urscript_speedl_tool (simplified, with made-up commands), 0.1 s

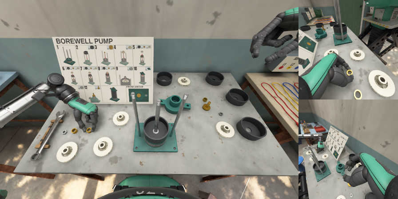R 294 157 275, -45 84 -30, -57 -1 82, 16, tips 15 31 124, 24 62 125, 7 62 125, -10 40 66, -21 39 59. L -255 456 209, 0 83 -55, -100 0 0, 7, tips 15 -31 124, 15 -62 126, 6 -44 67, -10 -40 59, -21 -40 53. Base. Head 0 45. Camera 471, 0 78 63, 100 0 0

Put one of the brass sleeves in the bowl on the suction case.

right: speedl(in_tool([0.000, 0.000, 0.000, 0.00, 0.00, 0.00]), a=5)
right: rq_move(212)
right: set_thumb([0.000, 0.000, 0.000])
right: set_index([0.000, 0.000, 0.000])
right: set_middle([0.000, 0.000, 0.000])
right: set_ring([0.000, 0.000, 0.000])
right: set_little([0.000, 0.000, 0.000])
left: speedl(in_tool([0.050, -0.031, -0.076, 0.00, 0.00, 0.00]), a=5)
left: rq_move(255)
left: set_thumb([0.000, 0.000, 0.000])
left: set_index([0.000, 0.000, 0.000])
left: set_middle([0.001, -0.001, -0.028])
left: set_ring([0.000, 0.000, 0.000])
left: set_little([-0.004, -0.013, -0.019])
set_base([0.000, 0.000, 0.00])
set_head([0.00, 0.00])
